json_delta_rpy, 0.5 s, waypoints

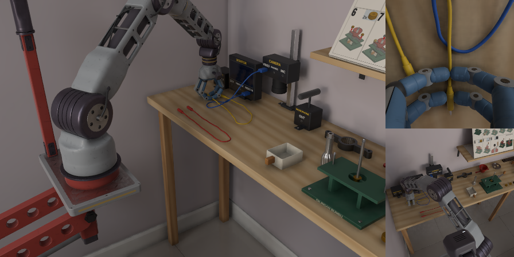R 911 264 -1, 0 0 -100, -99 13 0, 0, tips 18 -7 132, 18 8 132, -18 12 131, -18 -12 131. Base. Camera 38 -1042 655, 46 77 -45, 85 -53 -3

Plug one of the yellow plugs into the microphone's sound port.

{"arm": {"position": {"x": -0.4, "y": -0.1, "z": -1.8}, "rotation": {"roll": 0.1, "pitch": 0.1, "yaw": 0.0}, "thumb": {"thumb_x": -0.2, "thumb_y": 26.5, "thumb_z": -26.4}, "index": {"index_x": 0.0, "index_y": -37.5, "index_z": -40.3}, "middle": {"middle_x": 0.0, "middle_y": -37.6, "middle_z": -36.5}, "ring": {"ring_x": 0.0, "ring_y": 37.4, "ring_z": -36.5}}, "base": {"forward": 0.2, "left": 0.0, "turn_left": 0.0}}
